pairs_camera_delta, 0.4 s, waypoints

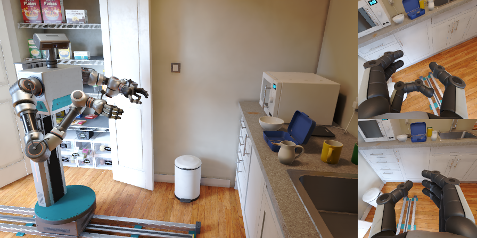R -326 -36 1401, 94 33 9, -2 32 -95, 19, tips 0 -19 145, 23 18 146, 0 17 146, -23 18 147. L -240 -129 1676, 85 49 -17, -46 56 -69, 55, tips 0 35 145, 23 -38 146, 0 -37 146, -23 22 98. Base. Camera 1493, 1 -95 -32

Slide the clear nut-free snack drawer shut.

R: position x=-1 y=-1 z=+0 rotation rx=+0.0 ry=+0.0 rz=-0.1 grip=+1 thumb thumb_x=+0 thumb_y=+0 thumb_z=+0 index index_x=+0 index_y=+0 index_z=+0 middle middle_x=+0 middle_y=+0 middle_z=+0 ring ring_x=+0 ring_y=+0 ring_z=-1 | L: position x=-1 y=-1 z=+0 rotation rx=+0.0 ry=+0.0 rz=-0.1 grip=-1 thumb thumb_x=+0 thumb_y=+0 thumb_z=+0 index index_x=+0 index_y=+0 index_z=+0 middle middle_x=+0 middle_y=+0 middle_z=+0 ring ring_x=+0 ring_y=+0 ring_z=+0 | base forward=-14 left=-3 turn_left=+5.6
